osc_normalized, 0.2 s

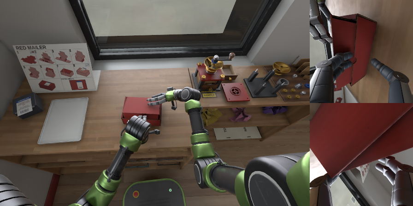R 591 -43 94, 13 92 -37, -74 33 58, 68, tips 0 -42 145, 12 45 146, -12 41 146. L 443 20 83, 71 -7 -70, -70 7 -71, 44, tips 0 31 145, 12 -29 147, -12 -30 147. Base. Camera 103 -8 819, 54 -6 -84, -10 -99 0

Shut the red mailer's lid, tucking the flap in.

[-0.019, -0.008, -0.023, -0.021, -0.167, 0.064, -0.08, 0.000, 0.000, 0.000, 0.000, -0.003, 0.007, 0.000, 0.000, 0.000, -0.011, 0.107, 0.042, 0.009, -0.045, 0.043, 0.60, 0.000, -0.041, 0.000, 0.000, 0.016, -0.003, 0.000, 0.033, -0.002, 0.000, 0.000, 0.000]
